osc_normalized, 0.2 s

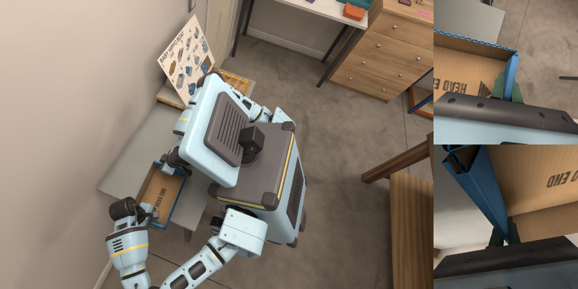R 468 66 908, 49 3 -87, -7 100 0, 9. L 372 310 887, -46 -5 -89, -7 100 -1, 9. Base. Camera 189 401 1881, 8 -49 -87, -93 -35 12

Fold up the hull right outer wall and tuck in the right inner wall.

[-0.001, 0.001, -0.036, 0.000, 0.000, 0.000, 0.84, 0.001, 0.002, -0.012, 0.000, 0.000, 0.000, 0.84, 0.000, 0.000, 0.000]
